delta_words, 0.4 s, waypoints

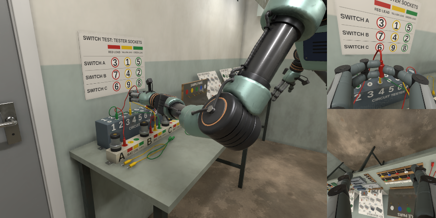R 639 196 998, -3 89 45, -87 19 -45, 126, tips 0 -75 146, 12 74 147, -12 74 147. L -121 168 848, -59 -2 81, 81 -3 59, 4, tips 0 11 129, 12 -10 131, -12 -10 130. Base. Camera 420, 0 28 96, 100 -1 0

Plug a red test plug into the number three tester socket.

R away 1 tipaway 0 L left 60 down 38 away 28 tipnear 4 ccw 18 tipleft 1 close 4t500486491i500513492m500511493 B500500500
